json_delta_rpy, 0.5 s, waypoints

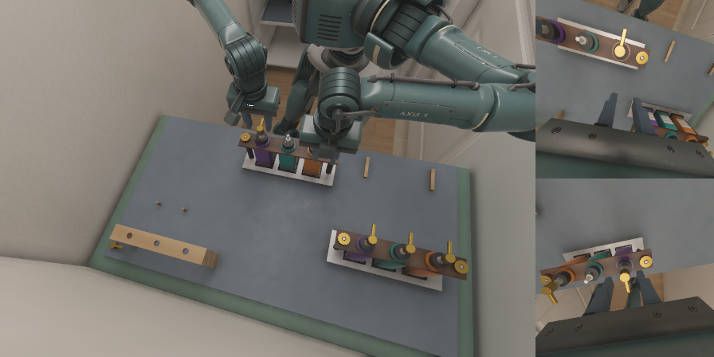R 413 113 220, 0 0 -100, 60 -80 0, 41. L 369 300 245, 0 0 -100, -60 80 0, 27. Base. Camera 608 463 783, -19 -36 -91, -77 64 -9

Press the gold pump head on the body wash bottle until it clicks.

{"right": {"position": {"x": 0.0, "y": 0.0, "z": -49.4}, "rotation": {"roll": 0.0, "pitch": 0.1, "yaw": 32.7}}, "left": {"position": {"x": -0.3, "y": -0.3, "z": -0.1}, "rotation": {"roll": 0.1, "pitch": 0.0, "yaw": -0.1}}, "base": {"forward": 0.0, "left": -0.1, "turn_left": 0.0}}
